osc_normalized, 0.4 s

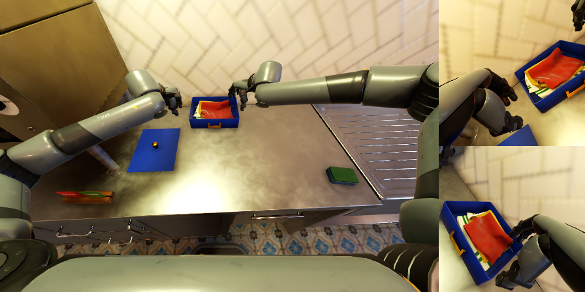R 704 -83 1067, 16 6 -99, 87 46 17, 74, tips 17 4 124, 28 94 125, 6 96 125, -17 96 121. L 649 184 1066, 12 -9 -99, -99 2 -12, 29, tips 17 -24 124, 26 -69 124, 6 -70 124, -13 -40 67. Base. Head 0 52. Camera 125 1 1466, 62 0 -78, 0 -100 0

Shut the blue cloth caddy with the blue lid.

[-0.246, 0.432, 0.000, -0.006, 0.039, 0.331, -0.03, 0.001, 0.052, 0.002, -0.003, -0.048, 0.002, 0.000, -0.088, 0.000, 0.009, -0.094, 0.000, -0.546, 0.118, -0.053, -0.132, 0.124, 0.021, 0.38, 0.000, 0.000, 0.000, 0.000, 0.000, 0.000, 0.000, 0.000, 0.000, 0.000, 0.000, 0.000, 0.000, 0.000, 0.000, 0.000, 0.000]
